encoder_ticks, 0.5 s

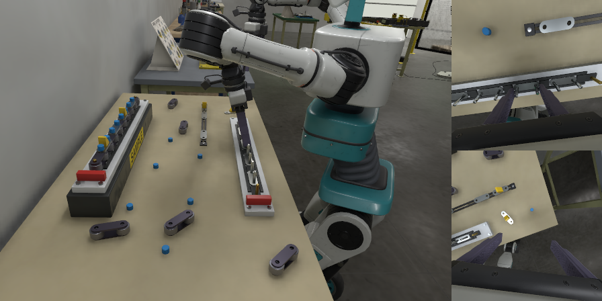R joints 133 48 -122 100 -63 88 -137, 449 -269 187, 0 0 -100, 0 -100 0, 128. L joints 111 38 -115 122 -66 68 -78, 306 111 45, -23 -13 -96, 49 -87 0, 66. Torso joints 340. Base. Camera -28 985 479, 37 -81 -46, -90 -44 5
3558,2598,665,3182,1331,3053,491,128,3308,2486,737,3437,1294,2818,1163,66,340,0,0,2048

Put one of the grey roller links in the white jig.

3558,2598,665,3181,1331,3052,491,128,3378,2499,790,3407,1377,2886,1193,66,340,0,0,2048
